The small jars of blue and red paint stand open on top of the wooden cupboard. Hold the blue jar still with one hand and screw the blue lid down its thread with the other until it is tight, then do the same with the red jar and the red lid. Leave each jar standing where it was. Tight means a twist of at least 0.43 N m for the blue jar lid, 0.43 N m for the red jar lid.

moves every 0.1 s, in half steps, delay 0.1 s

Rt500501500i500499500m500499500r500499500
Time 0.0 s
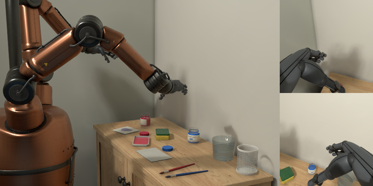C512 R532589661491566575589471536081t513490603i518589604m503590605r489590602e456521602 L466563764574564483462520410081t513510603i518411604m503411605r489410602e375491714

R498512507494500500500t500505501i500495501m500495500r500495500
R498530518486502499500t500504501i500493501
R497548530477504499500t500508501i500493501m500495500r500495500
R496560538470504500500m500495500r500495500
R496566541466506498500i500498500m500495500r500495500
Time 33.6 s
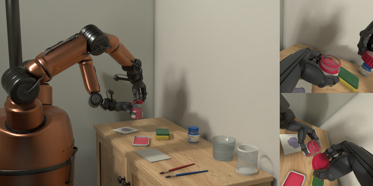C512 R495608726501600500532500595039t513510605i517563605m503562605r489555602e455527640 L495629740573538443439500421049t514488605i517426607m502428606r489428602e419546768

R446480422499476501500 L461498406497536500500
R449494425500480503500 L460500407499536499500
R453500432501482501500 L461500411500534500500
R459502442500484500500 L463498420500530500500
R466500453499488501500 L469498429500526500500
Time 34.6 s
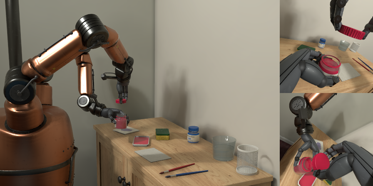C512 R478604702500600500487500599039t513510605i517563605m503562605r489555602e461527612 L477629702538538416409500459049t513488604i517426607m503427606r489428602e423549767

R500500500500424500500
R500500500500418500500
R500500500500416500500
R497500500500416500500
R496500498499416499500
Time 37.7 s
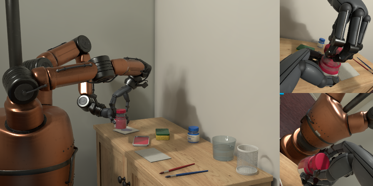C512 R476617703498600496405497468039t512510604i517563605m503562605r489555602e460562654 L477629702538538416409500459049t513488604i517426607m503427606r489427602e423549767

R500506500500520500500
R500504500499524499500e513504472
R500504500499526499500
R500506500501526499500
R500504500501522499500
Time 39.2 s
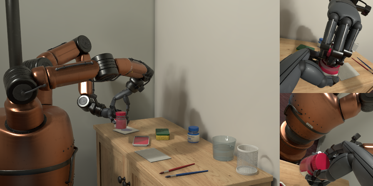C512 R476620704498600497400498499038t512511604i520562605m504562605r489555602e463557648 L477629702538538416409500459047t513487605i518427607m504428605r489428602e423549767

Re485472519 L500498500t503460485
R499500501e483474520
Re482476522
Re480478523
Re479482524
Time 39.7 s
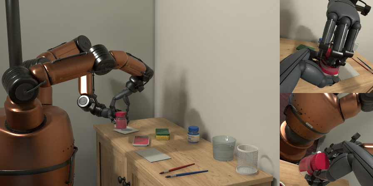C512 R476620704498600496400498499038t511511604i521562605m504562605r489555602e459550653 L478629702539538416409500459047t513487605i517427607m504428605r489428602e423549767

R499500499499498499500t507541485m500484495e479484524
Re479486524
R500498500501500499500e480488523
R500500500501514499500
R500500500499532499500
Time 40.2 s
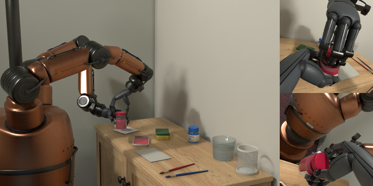C512 R476620704499600497400499500038t512511604i521562605m505562606r489555602e454546658 L478629702539538416409501459047t513487605i517427607m504428605r489428602e423549767

R500498500499550499500
R501500501500564497500t508542485i496473490m499484494
R501500501500576497500
R501498501500584497500
R501498501499588499500e484436464
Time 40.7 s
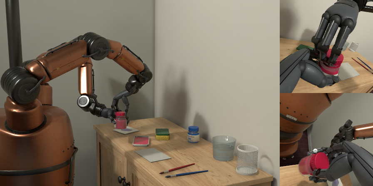C512 R477620704499600496415501553038t515511605i520562605m504561605r489555602e454533648 L478629702538538416409500459047t513488605i517427607m504428605r489428602e423549767

R501498501499588499500
R501500501500586497500
R501500501500586497500
R501498501500588497500
R501498501500588497500t502542485i497473491m501486495e474462486
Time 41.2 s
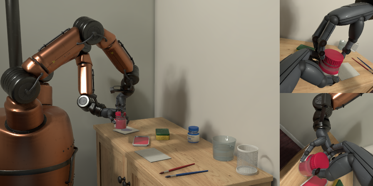C512 R478620704498600496490504599038t516510605i519562605m503560605r489555602e448519641 L477629702539538416409500459047t513488605i517427607m504428605r489428602e423549767

R501498501500588497500
R501500501500588497500
R501500499500586497500
R501498499499588496500
R503498500499588496500t501542485i502474492
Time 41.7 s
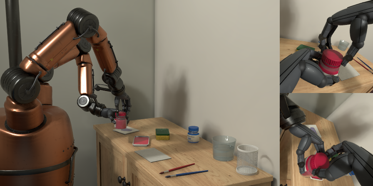C512 R478620703498600496566504575038t516510605i515562605m504560605r489555602e447515637 L478629702538538416409500459047t513487605i517427607m504428605r489428602e423549767

R501500501499588496500
R500500503499588496500e483510550
R500500500499588496500t500542485i499473491
R501500499500588497500
R500500500500586497500
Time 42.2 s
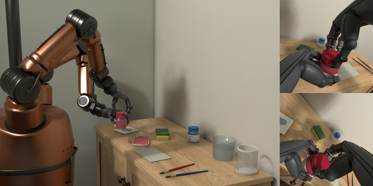C512 R478620703498600496599502511039t513511605i517562606m504561605r489555602e442518649 L478629702538538416409500459047t514487605i517427607m504428605r489428602e423549767

R499500501499586496500
R497500500497588497500
R499500499499588499500
R497500497500588497500
R496500498500588497500
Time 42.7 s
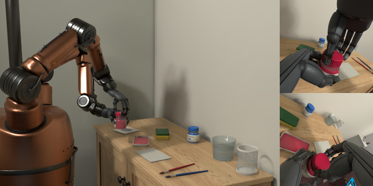C512 R478620703499600497570498429039t511511604i516563606m504562605r489555602e441529662 L477629702538538416409500459047t514488605i517427607m504428605r489428602e423549767

R496502498499586499500
R497502500499584499500
R497500500499580499500 Lt501460485i501515499r500507499
R497500500500568500500
R497500500501558499500t507541485m500484494
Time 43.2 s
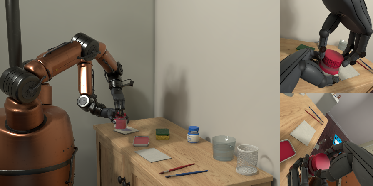C512 R477620703499600496503496400039t509511604i516563606m504562605r489555602e444544669 L477629702538538416409500459047t512488605i518428607m504428605r489428602e423549767

R497498500501548499500
R499498501501540499500
R499498501501538499500t511541486m500483494r501493498
R499498501500538500500 Lt507459485i499513499r500508500
R499498501500538500500t517541486m500482494r501492497
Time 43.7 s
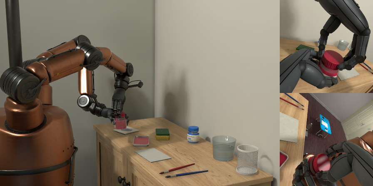C512 R477620703499600496468496405038t503511604i517561606m504563605r489556603e447552669 L477629702538538415409501460047t508488604i519429607m505428605r489427602e423548767

R499498501501538499500t519542485i499475491r500494498
R499496501501528499500t521542485 Lt510459485i498513499m499522494r500508500
Rt523543484r501493498
Rm500484494r501499500 Lt509459484i499514498m500523493r500508499
Rr500501500
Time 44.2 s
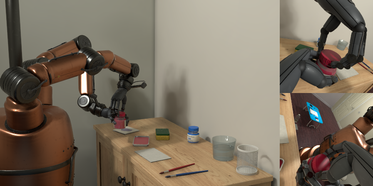C512 R476620703499600496449496414039t507509604i518560605m504561605r489552602e448555669 L477629702537538415408500460043t511486604i518430607m503430605r489427602e423549767

Re507504493
R502500496500510500500 Lr500508499
R500500497500518500500t518545483r500497499
R500500497499522499500e512512492
R500502497499522499500 Lt505461484i498512499m500520494r500508500
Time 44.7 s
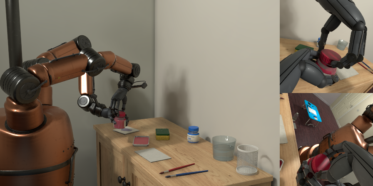C512 R476620703499600497444497418039t514508605i517560605m504559604r489552601e450556667 L477629701537538415408500460035t515481603i518433606m504434605r489431602e423549767

R503504495499514499500t510545483i500476492m500488496r501500500 Lt503467486i498513498m500518494r500508499
hold
R500502494497504500500
hold
Lt502466486i499511499r501507499
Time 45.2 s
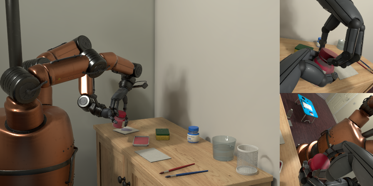C512 R476620703499600497438497422039t514508605i518560606m504559604r490551601e450557667 L477629701537538415408500460034t516481603i517433605m502435605r489433602e423549767

hold
R502502496499512499500
R502502496499520499500e515512490
R500502494497518500500
Ri499476491r500499500 Lt501468487i500512499r501506500
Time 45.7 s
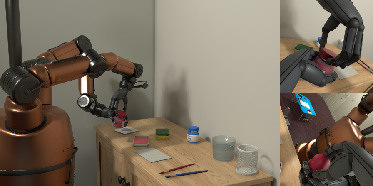C512 R476620704499600497431497428039t515509605i517561606m504559604r490551601e452558665 L477629701537538415408500460030t515478603i517434605m502439604r489436601e423549767

Li500512499r500503500
Lr500499501
Rt508545484r500501500
R502502493497510500500
R502502493497520500500 Lt502471488i499512499r500501499
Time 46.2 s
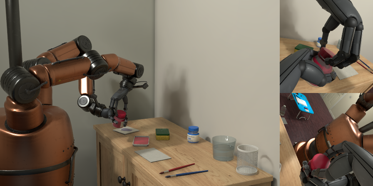C512 R476620704499600497430497429039t516509605i516561606m503559604r490551601e452559665 L477629701537538415408500460028t514477603i518434605m503440604r489435602e424549767

R502502493497524500500t507545484r500499500
R502502493497524500500 Li499513499r500499500
R502502493497516500500
R503502495497508500500 Lt503472489r500501500
hold
